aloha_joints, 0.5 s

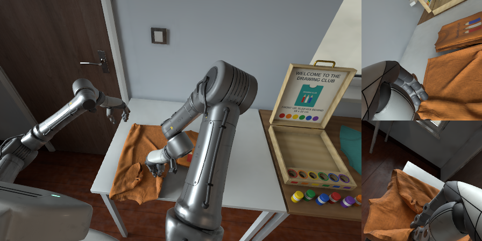R joints 124 38 -142 115 -136 -12 -119, 479 -86 85, -1 -5 -100, 14 99 -5, 0, tips 17 42 135, 27 53 135, 5 51 135, -11 52 131. L joints 53 41 -31 102 68 -81 1, 695 145 164, 0 0 -100, -60 80 0, 32, tips 15 -26 134, 25 -75 136, 6 -75 135, -11 -75 132. Torso joints 633. Base. Camera 25 -223 863, 71 7 -70, 13 -99 4
[0.921, 0.712, -0.541, 1.781, 1.183, -1.413, 0.015, 0.31, 0.015, -0.026, 0.134, 0.025, -0.075, 0.136, 0.006, -0.075, 0.135, -0.011, -0.075, 0.132, 2.171, 0.664, -2.478, 2.001, -2.370, -0.207, -2.082, 0.00, 0.017, 0.042, 0.135, 0.027, 0.053, 0.135, 0.005, 0.051, 0.135, -0.011, 0.052, 0.131, 0.633, 0.000, 0.000, 0.000]

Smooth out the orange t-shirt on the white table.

[0.921, 0.712, -0.540, 1.782, 1.183, -1.412, 0.015, 0.31, 0.015, -0.026, 0.134, 0.025, -0.075, 0.136, 0.006, -0.074, 0.135, -0.011, -0.075, 0.132, 2.240, 0.404, -2.470, 1.929, -2.305, -0.181, -1.935, 0.00, 0.021, 0.075, 0.119, 0.020, 0.035, 0.127, 0.005, 0.043, 0.130, -0.011, 0.052, 0.131, 0.633, 0.000, 0.000, 0.000]
